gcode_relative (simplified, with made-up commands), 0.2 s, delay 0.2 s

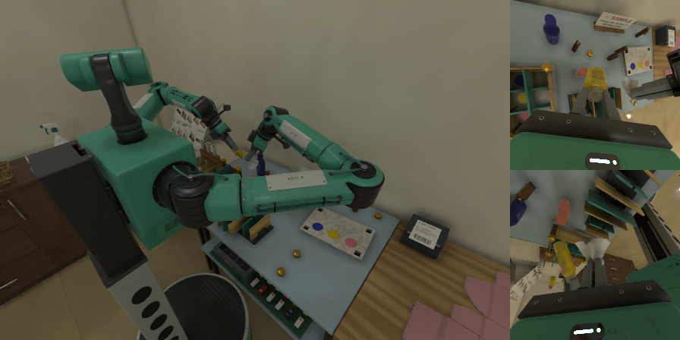R 421 -73 288, -28 48 -83, -81 -58 -6, 3. L 438 34 292, 31 -42 -85, -28 -90 33, 28. Base. Camera -124 -667 772, 58 59 -56, 69 -72 -6

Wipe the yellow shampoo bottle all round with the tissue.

T1 G91 G1 X31.2 Y26.9 Z-3.7 A-0.2 B0.0 C0.3 S3.8
T2 G91 G1 X0.0 Y0.6 Z0.1 A-7.6 B10.7 C15.8 S0.0
